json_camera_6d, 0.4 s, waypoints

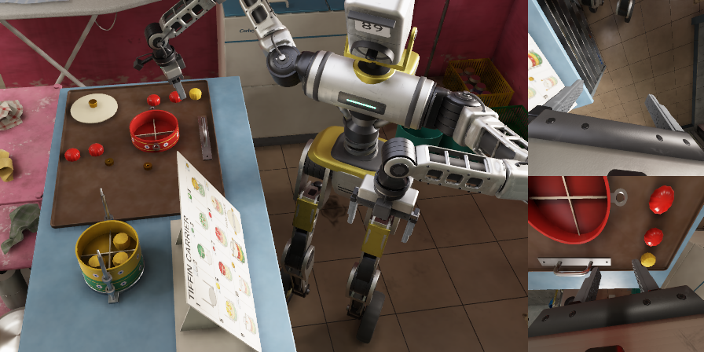R -269 -274 1722, 19 61 77, -41 -67 62, 56. L 248 109 1179, -3 69 73, 91 32 -26, 110. Base. Camera 1189, 3 -69 -73
{"right": {"position": [-0.269, -0.274, 1.722], "rotation": [-0.892, 0.434, -0.125, -0.411, -0.667, 0.621], "gripper": 0.056}, "left": {"position": [0.248, 0.109, 1.179], "rotation": [0.409, -0.655, 0.636, 0.912, 0.316, -0.262], "gripper": 0.110}, "base": [0.000, 0.000, 0.000]}

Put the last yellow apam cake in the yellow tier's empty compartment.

{"right": {"position": [-0.234, -0.310, 1.840], "rotation": [-0.891, 0.452, 0.046, -0.321, -0.697, 0.641], "gripper": 0.056}, "left": {"position": [0.248, 0.109, 1.179], "rotation": [0.409, -0.654, 0.636, 0.912, 0.315, -0.262], "gripper": 0.110}, "base": [0.000, 0.000, 0.000]}
